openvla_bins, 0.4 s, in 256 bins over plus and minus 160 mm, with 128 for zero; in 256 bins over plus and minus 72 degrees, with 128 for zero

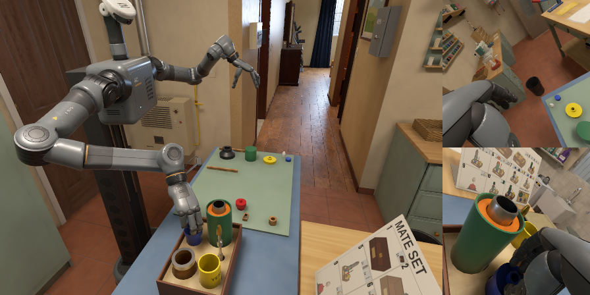R -86 237 739, 7 91 42, 40 36 -84, 26, tips 16 27 122, 26 69 125, 6 69 124, -13 40 67. L 122 -313 1216, 4 89 46, -99 -2 12, 96, tips 17 13 122, 29 -106 123, 6 -107 125, -18 -107 121. Base. Camera 663, -4 -89 -46

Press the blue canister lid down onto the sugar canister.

128 126 127 128 128 128 79 128 127 129 128 128 128 128 128 128 128 128 128 131 129 125 128 128 128 255 128 128 128 128 128 128 128 128 128 128 128 128 128 128 128
